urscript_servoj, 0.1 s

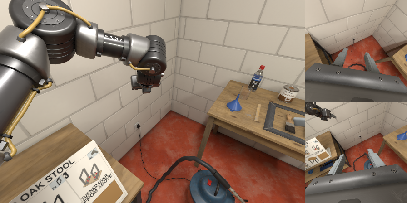R joints 134 81 -108 130 -49 12 -73, 476 -321 473, 58 58 -57, 71 -70 0, 70. L joints 117 7 -121 88 -73 -19 11, 694 161 377, 68 27 -68, 37 -93 0, 52. Torso joints 867. Base. Camera 129 14 728, 79 15 -60, 18 -98 0
servoj([2.3429, 1.4064, -1.8898, 2.2638, -0.8553, 0.2110, -1.2669]) # right
rq_move(93) # right
servoj([2.0419, 0.1219, -2.1078, 1.5374, -1.2728, -0.3247, 0.1958]) # left
rq_move(135) # left
set_torso([0.867])
set_base([0.000, 0.000, 0.0000])

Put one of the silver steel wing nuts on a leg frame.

servoj([2.3415, 1.4012, -1.8893, 2.2680, -0.8531, 0.2049, -1.2603]) # right
servoj([2.0417, 0.1281, -2.1085, 1.5438, -1.2711, -0.3281, 0.1964]) # left
set_base([0.000, 0.000, 0.0488])
